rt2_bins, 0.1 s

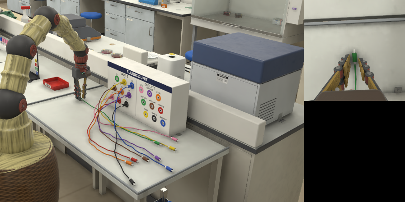R 600 383 30, 1 5 -100, 100 -1 1, 25. Base. Camera -499 -1369 889, 63 67 -39, 74 -67 4

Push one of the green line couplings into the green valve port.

0 128 128 126 128 128 128 207 128 128 128
